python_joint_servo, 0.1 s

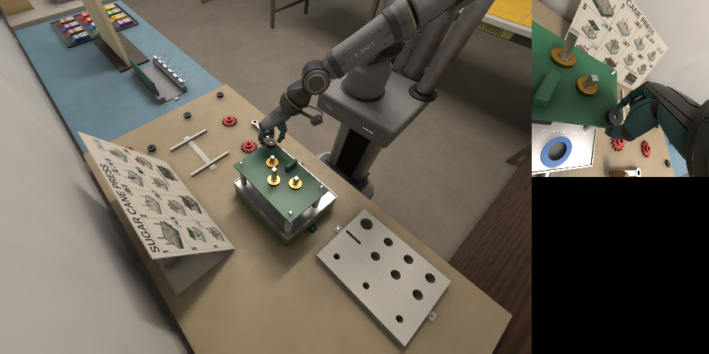R joints -70 37 -77 131 -116 -15 160, 459 -50 178, 0 -1 -100, 84 -54 1, 22, tips 11 15 104, 13 62 105, 5 37 54. Torso joints 576. Base. Camera 804 285 718, -38 -40 -83, -71 70 -1
arm.servo_j([-1.217, 0.646, -1.346, 2.282, -2.024, -0.260, 2.788])
arm.gripper.move(0.022)
arm.move_thumb(0.011, 0.015, 0.104)
arm.move_index(0.013, 0.062, 0.105)
arm.move_middle(0.005, 0.037, 0.054)
torso.move(0.576)
base.move(0.000, 0.000, 0.000)

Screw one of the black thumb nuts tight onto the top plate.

arm.servo_j([-1.255, 0.693, -1.449, 2.262, -2.000, -0.356, 2.748])
arm.gripper.move(0.038)
arm.move_thumb(0.013, 0.005, 0.104)
arm.move_index(0.013, 0.074, 0.105)
arm.move_middle(0.005, 0.036, 0.060)
